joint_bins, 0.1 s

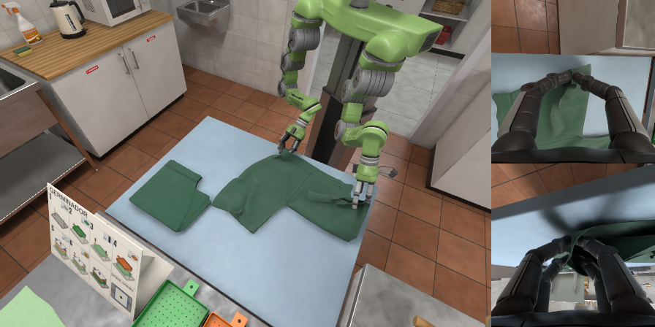R joints -74 -28 13 129 111 107 107, 298 46 852, 65 18 -74, -27 96 0, 0, tips 18 -8 148, 18 6 148, -18 6 148, -18 -9 148. L joints 51 -41 60 119 114 145 -84, 256 465 972, 17 41 -89, 84 42 35, 0, tips 18 6 144, 18 -10 144, -18 -64 147, -18 64 147. Torso joints 685. Base. Camera 881 665 1764, -32 -55 -77, -87 50 1

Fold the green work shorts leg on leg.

128 128 128 128 128 128 128 0 128 128 128 128 128 128 128 128 128 128 128 128 128 132 126 131 132 126 130 0 128 128 128 128 128 128 128 128 128 128 128 128 128 128 128 128
